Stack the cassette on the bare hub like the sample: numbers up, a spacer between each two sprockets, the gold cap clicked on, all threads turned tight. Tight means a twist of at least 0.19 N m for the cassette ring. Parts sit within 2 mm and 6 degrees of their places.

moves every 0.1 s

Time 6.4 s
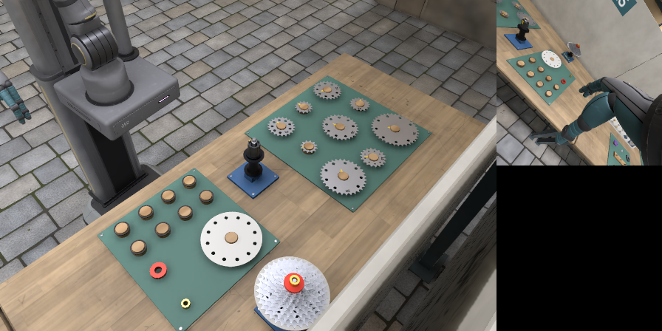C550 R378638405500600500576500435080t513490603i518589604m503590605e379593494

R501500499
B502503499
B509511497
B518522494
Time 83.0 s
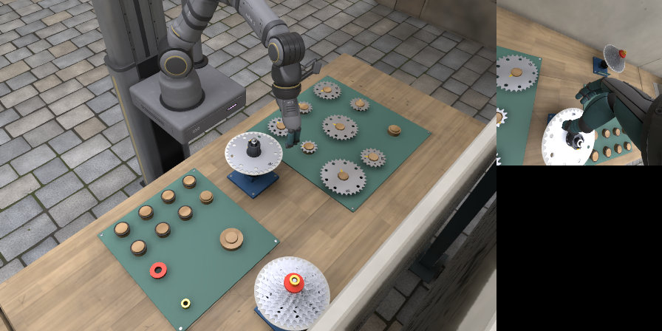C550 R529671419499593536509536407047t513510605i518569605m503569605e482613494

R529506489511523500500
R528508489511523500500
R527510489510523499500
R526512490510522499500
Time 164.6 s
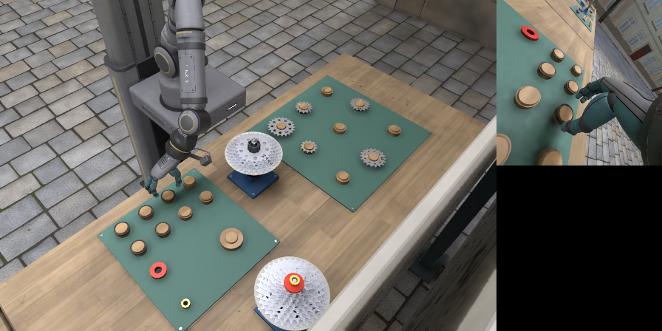C550 R448711406499600499413499451051t512508605i518571606m504571606e466610477

hold
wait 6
R500505500
R500510499
R500515499
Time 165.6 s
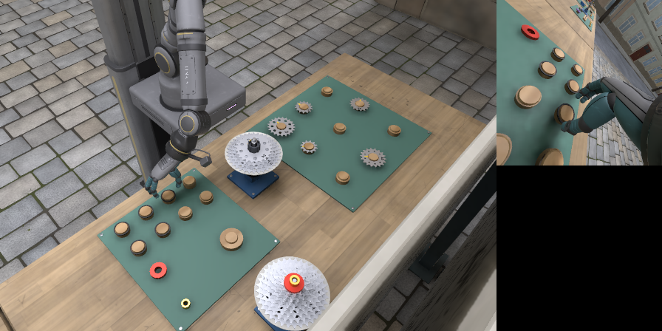C550 R448713406499600499413498452051t512508605i518571606m504571606e466610476

R500516499
R500515500
R500514500
hold
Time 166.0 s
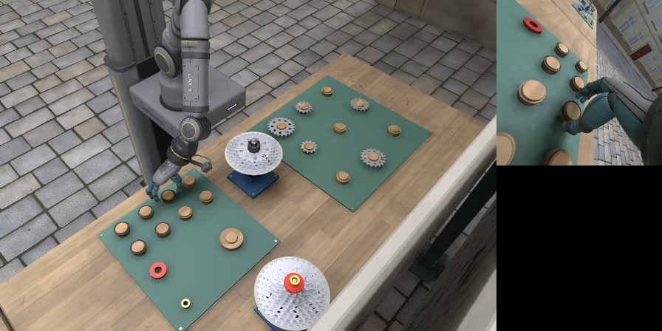C550 R448718406499600499412498452051t512508605i518571606m504571606e470612473

hold
hold
hold
Rt500501500i500499500m500497500
Rt500504500i500496500m500495500
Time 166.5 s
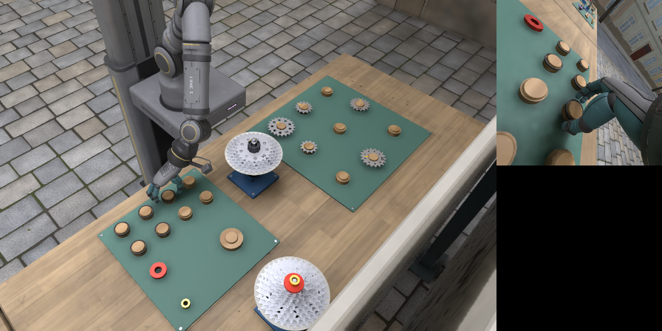C550 R448719406499600499413499452049t512508605i518570606m504570606e470613472

Rm500495500
Ri500496500m500495500
Rt500503500i500496500
Rt500500499i500499500m500499500
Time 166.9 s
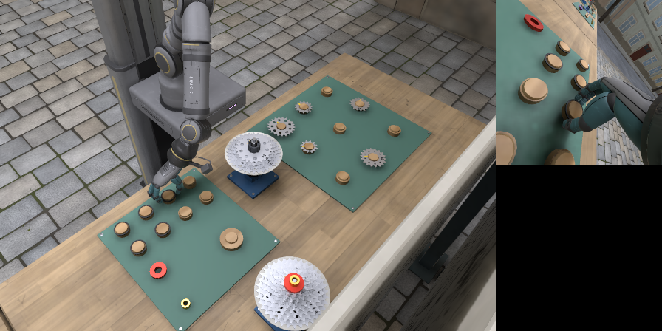C550 R448719406499600499413499452040t513512605i518565606m504565606e470613472

Rt500505499i500496499m500498499
Rt500502500i500499500m499500500
Rt500503500i500497500m500499500
R500497499t500501500i500501500m499500500
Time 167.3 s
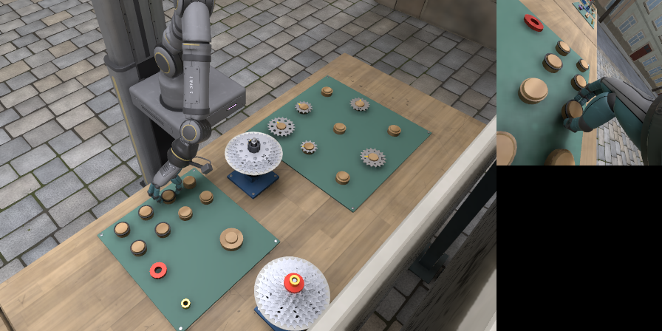C550 R448719406499600499413499452038t513513605i518564606m503564605e470613472

R500493499
R500489500t500502500
R500486500
R501482500m501500500
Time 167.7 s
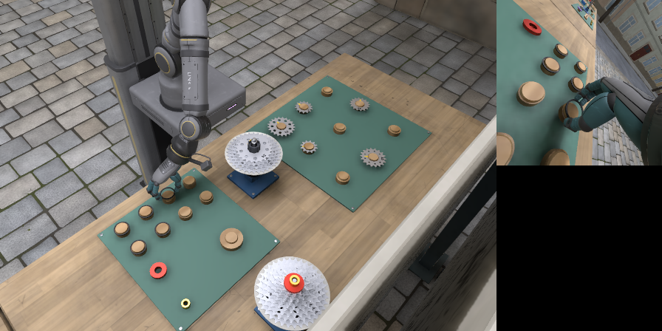C550 R448716406499600499413499452038t513514605i518565605m503565605e469611474

R504477501i500499500
R510468503
R517460505
R528455509m500499500
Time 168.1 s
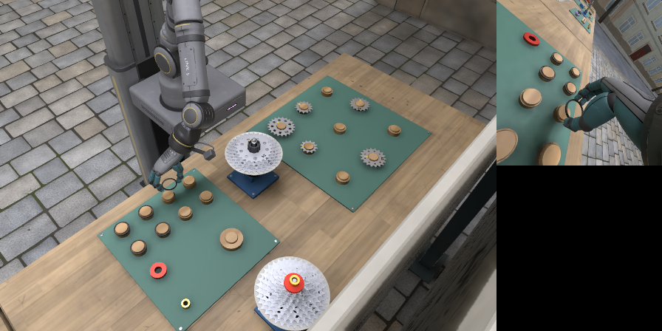C550 R450707407499600499413498452038t513514605i518565605m504565605e463608480

R537453512
R545454515
R549457516
R553461517
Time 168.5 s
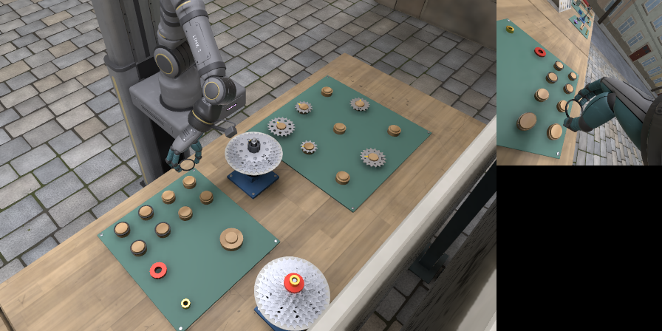C550 R465690411499600499413498452038t513514605i518565605m504565605e457605488

R555464518
R558468519
R559472520i499499500
R561477520
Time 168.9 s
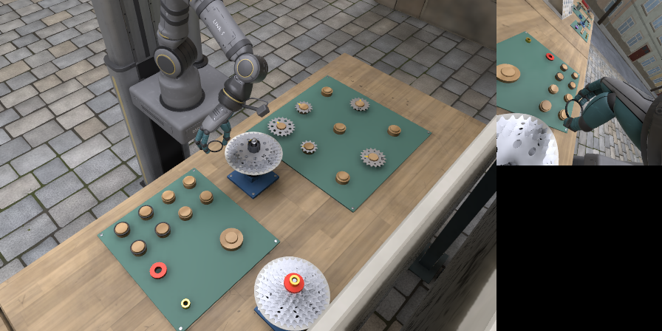C550 R482680417499600499413498452038t513514605i518565605m504565605e459605489

R561482520
R557490518
R549499516i500499500
R536508512m500498499
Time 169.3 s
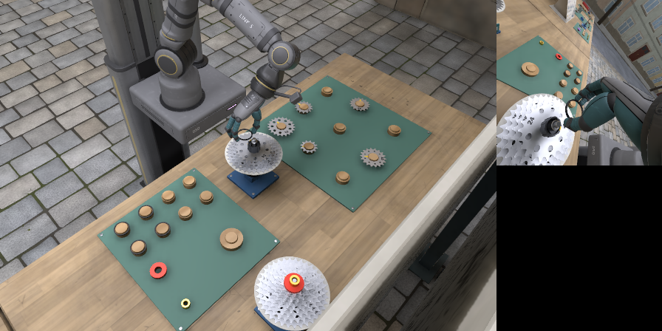C550 R502676424498600499413498452038t513514605i517564605m504565605e467607488

R524515508
R512518504t500502499
R505519501i501499500
R501517500m500499500
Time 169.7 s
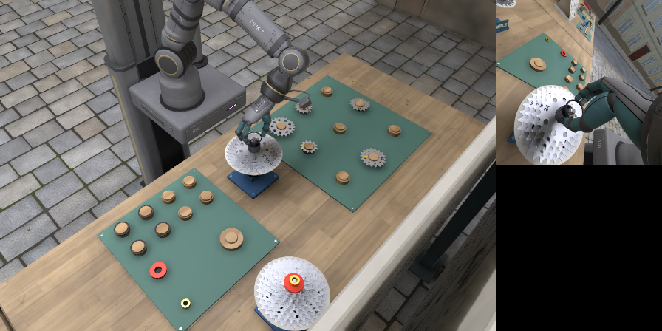C550 R507682425499600499412498452037t513514604i518564605m504564605e472609487

R500515499
R500510499
Rt500502500m500499500
hold
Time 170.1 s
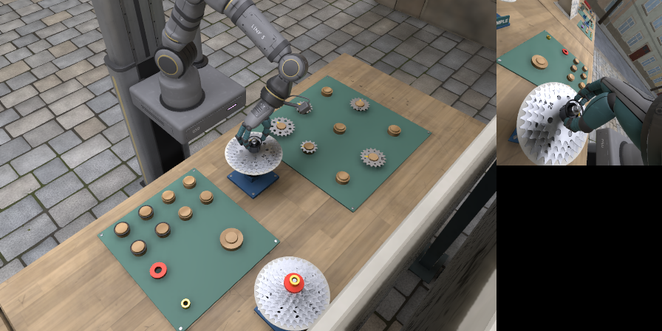C550 R507685425499600499413498452037t513514604i518564606m503564605e473609487

hold
Ri499499499m500499500
Rt500502501
hold
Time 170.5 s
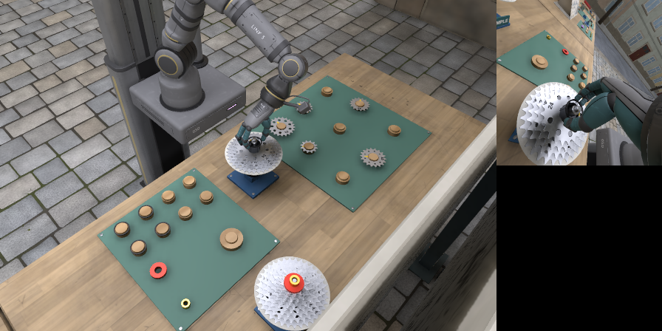C550 R507685425499600499413498452037t513514605i517564605m503564605e473609487

hold
Rt500503500i500499500
hold
hold
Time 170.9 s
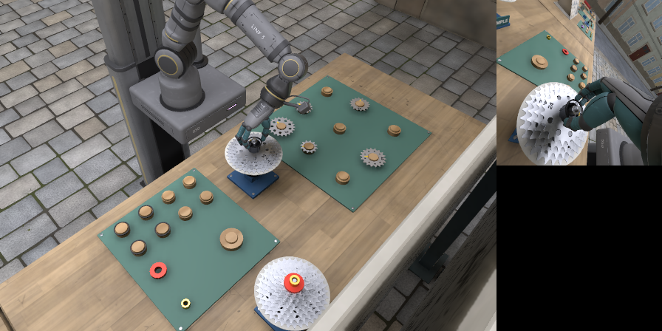C550 R507685425499600499413498452037t513514605i517564605m503564605e473609487

R499500499503499497500i500499501
R499500498507499495500t500503499
R498500497510499493500
R498500497510500492500
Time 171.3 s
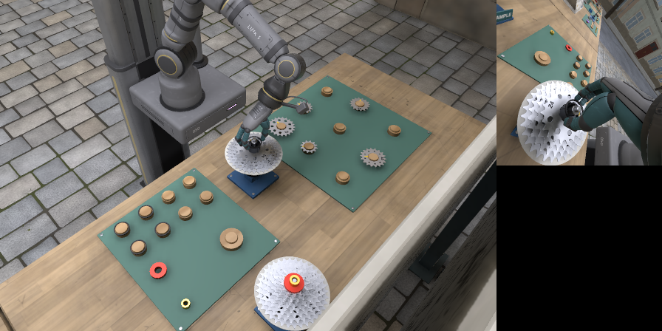C550 R507686425504600506413507451037t513515604i518564606m503564605e472609486

R498501498508500493500
R499502499505500495500
hold
R501502500
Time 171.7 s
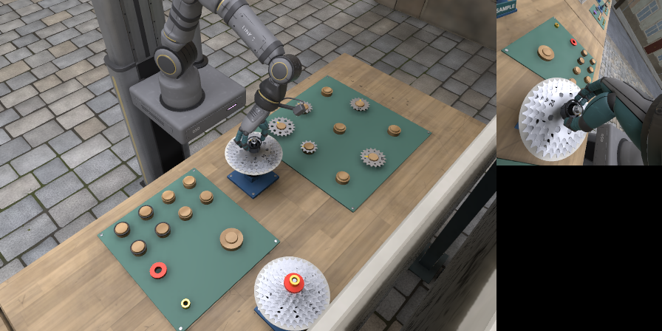C550 R507686425509599512414514451037t513515604i518564606m503564605e471609485

R501502500499500501500i501499499
R501502500498500503500t499502500
R501503500496500507500m500499500
R501505500494500510500
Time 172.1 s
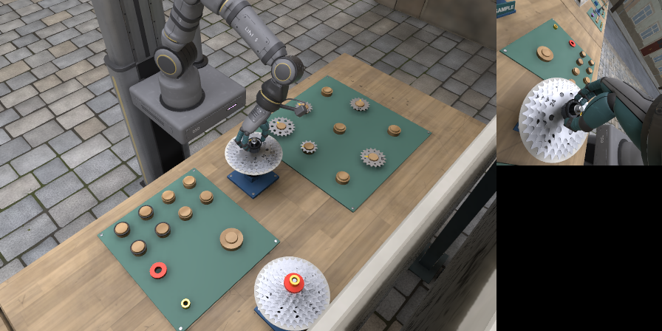C550 R507687425505599510413509451037t512514604i518564605m503564605e472609485

R501508500
R501511500497500505500t500502500i499499500
hold
R500505500
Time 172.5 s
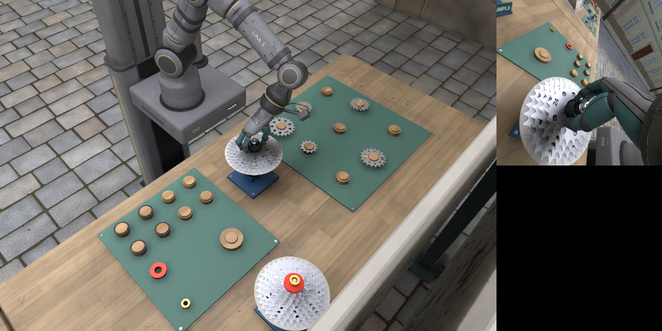C550 R507690425499600506413502451037t512514605i518564605m503565605e475611485

hold
Rm500499499
Rt501502499
hold
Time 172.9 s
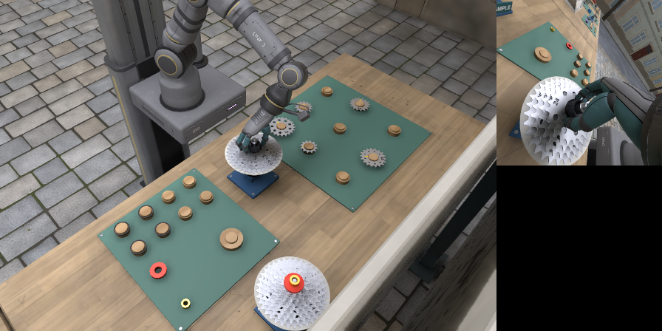C550 R507690425499600506413502451037t512514604i518564605m503564605e475611485

hold
Rt501502500
Rt501500500i500501500m500501500
Rt500496500i500505500m500505500
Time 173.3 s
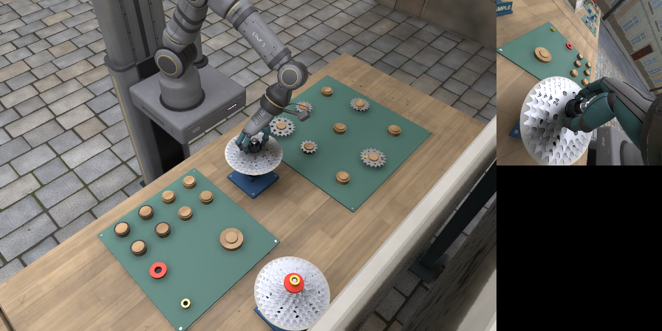C550 R507690425499600506413502451038t513514604i518565605m503565605e475611485

Rt500495500i500506500m500506500
Rt500495500
Rt500497500i500502500m500502500
hold
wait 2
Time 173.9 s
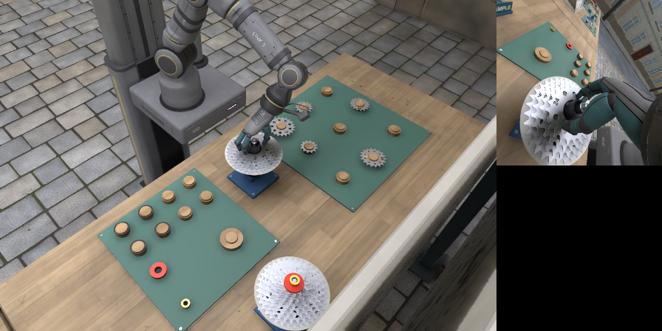C550 R507690425499600506413502451048t513509604i518570605m503570605e475611485

R500492500501500499500i500499500m500499500
R500483501502500497500
R501471506503499493500
R503462513505498489500
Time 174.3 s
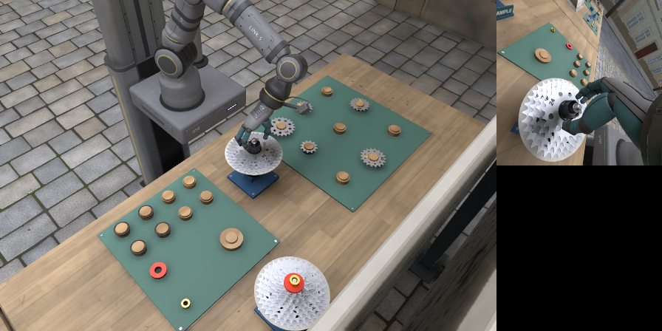C550 R508684426503600508413507451047t513509604i518569605m503569605e473609486

R508457524508497485500
R513457536511496481500
R518467547512496479500
R521480555513496479500
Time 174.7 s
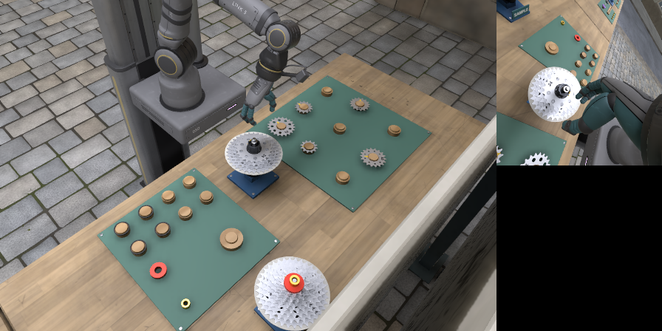C550 R512672436521596517418527449047t513509604i518569605m503569605e461605491

R522499557513496479500
R521516555513496479500
R518534548514496478500
R515548541514496479500
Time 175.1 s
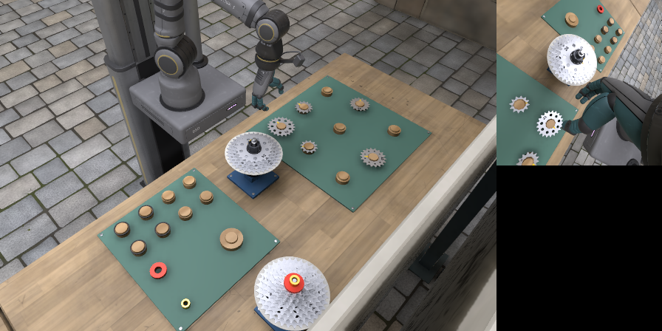C550 R520677457544583534432555452047t513509604i518569605m503569605e452604495

R511558530514496479500
R508564522514496480500
R504562513513497482500
R502557506511498485500
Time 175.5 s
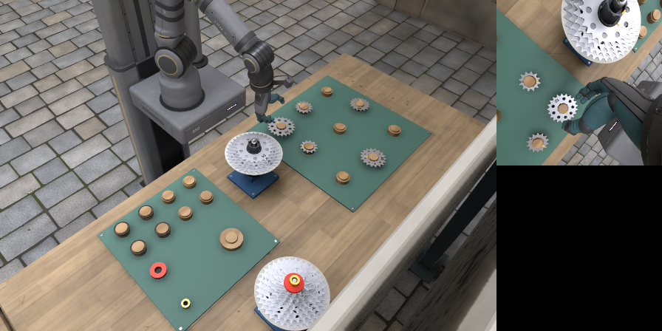C550 R524696465558565548449576459047t513509604i518569605m503569605e453604495

R500545501507499490500
R499533499503500494500
R499519499
hold
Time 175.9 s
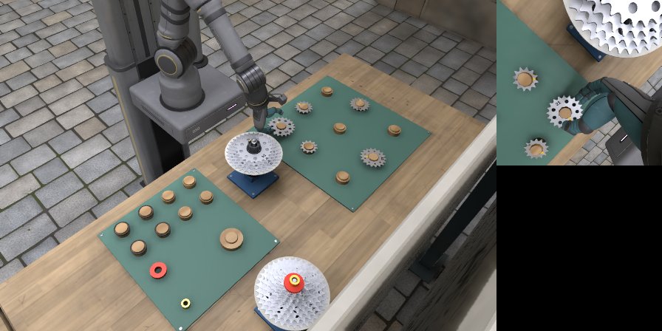C550 R524706465563559551454581463047t513509604i518569605m503569605e460605491

R499503499
hold
hold
R500500499
Rt501515500i500502500m500502500
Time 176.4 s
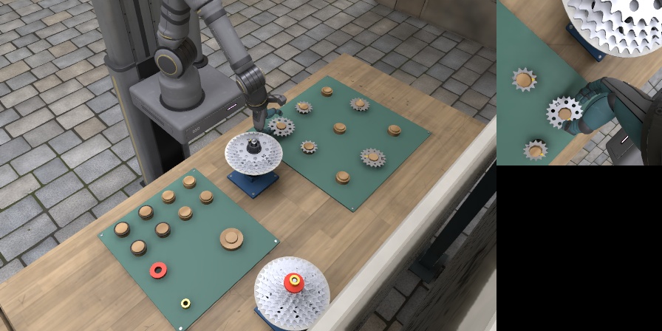C550 R524707465563559551454581462047t513509604i518569605m503569605e460605491

Rt501518500
Rt503526496
Rt503525493
Rt504524492
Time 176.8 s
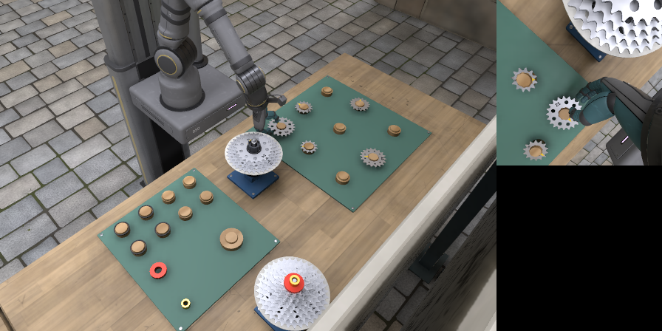C550 R524707465563559551454581462021t516537600i518571605m503571605e460605491

Rt503520492
Rt502514494
hold
hold
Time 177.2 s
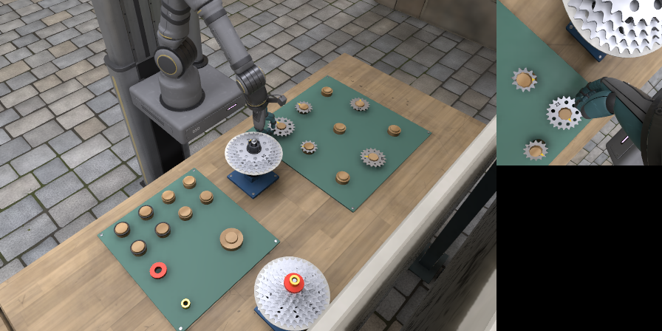C550 R524707465563559551454581462005t519553594i518571605m503571605e460605491

Rt500501500
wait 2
R500507500
R501515500
R501520501
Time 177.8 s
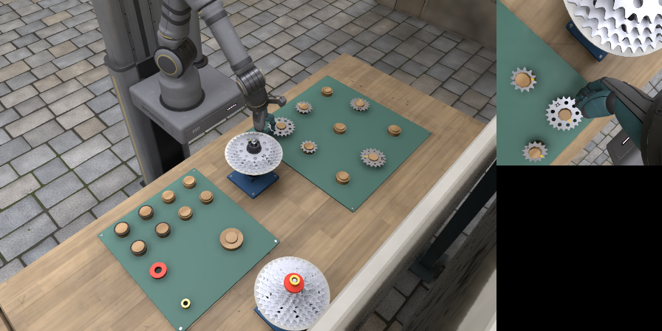C550 R524709466563559551454581462005t519554594i518571605m503571605e462605490

R502519501
R502514502
R503510503
R505505506
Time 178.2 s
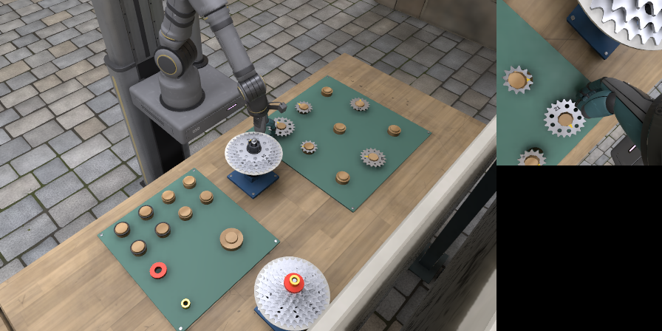C550 R525714466563559551454581463005t519554594i518571605m503571605e466607489

R507502508501500499500
R507500509504500496500
R506498507507500492500
R503498505510500489500m500499501
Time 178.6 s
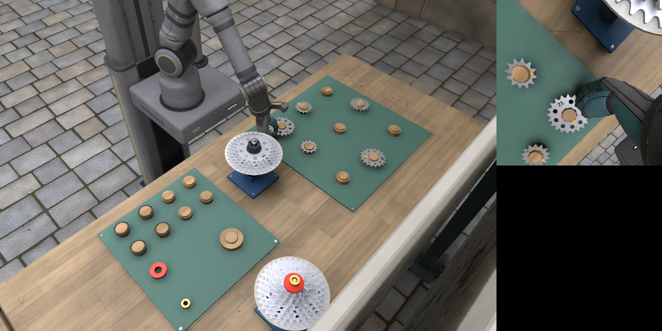C550 R527714469565555553457583465005t519554594i518571605m503571605e467607488

R502497503510500488500
R501498501507500491500
hold
hold
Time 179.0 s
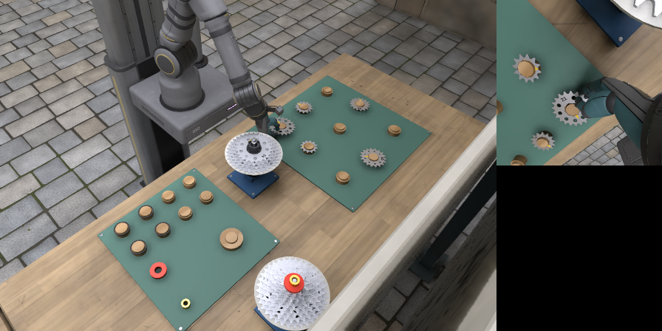C550 R528713470570543557467590473005t519554594i518571605m503571606e467607486

R500499500501500499500
hold
hold
hold
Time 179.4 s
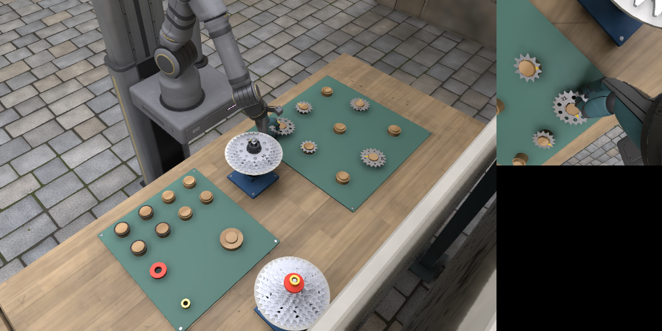C550 R528713470570542557467591473005t519554594i518571605m503571606e467607486

Ri500490501m500491500
hold
Ri500491500
Rm501490498
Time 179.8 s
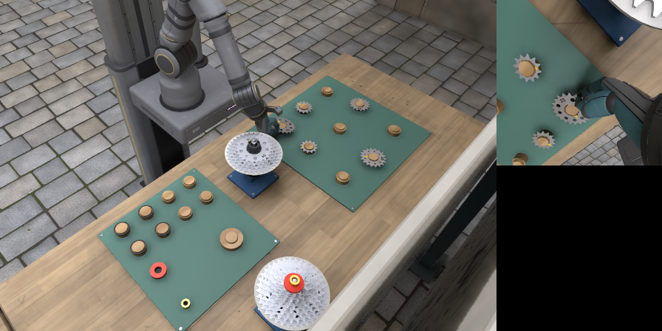C550 R528713470570542557467591473000t518553594i518563606m503564606e467607486

Rt500501499i500495498m500495498
Rt499502498i500493498
Rt499503498i500492498m500499499
Rt498504497m500502500
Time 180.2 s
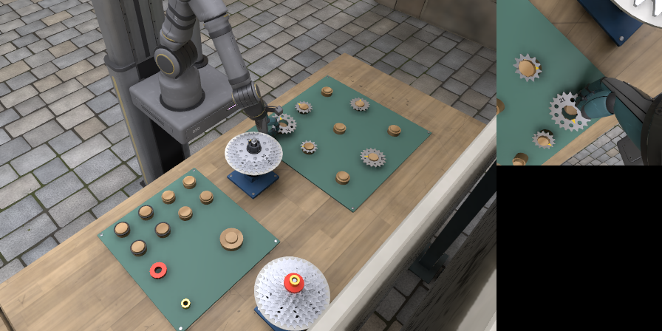C550 R528713470570542557467591473000t518553594i518561605m503560604e467607486

Rm500504501
Rt498504498i500494500m500505501
hold
Rt499500500i500501501m500497500
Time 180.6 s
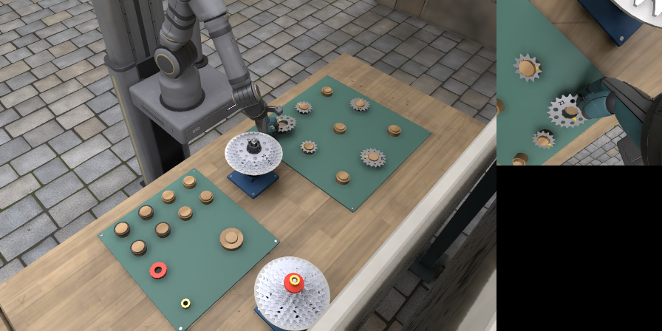C550 R528713470570542557467591473000t516554594i518560605m503565606e467607486

Rt499499501i499502500m500494499
Rt500498502m500491499
R500498499t500499502i499499499m500491498
R500496499i500496499
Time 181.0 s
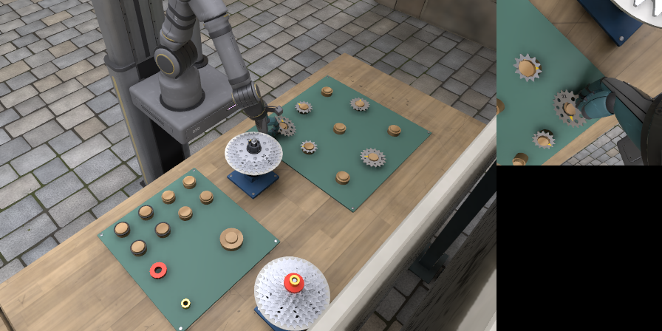C550 R528713470570542557467591473000t516552596i517564606m503559605e467607486

R500491499t501502500i501494498m501498499
R499487499501500498500
R499483499502500497500
R499480499503500496500t501503496i500499501m499506501
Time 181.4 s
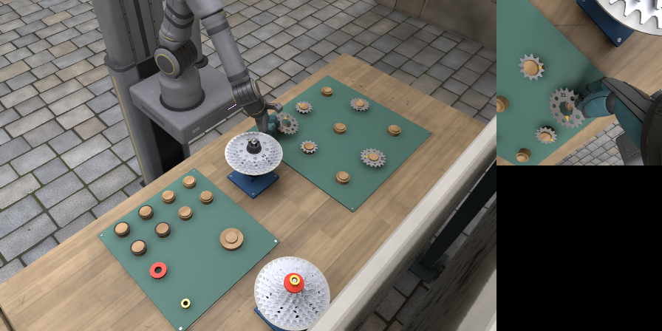C550 R528709470571541558469591474000t517552597i518562605m504558605e464606487

R499482499i499498502m498509501
R500488499502500498500i499495501m498512501
Rm498509500
R500498499t500503497i500492499m500499500
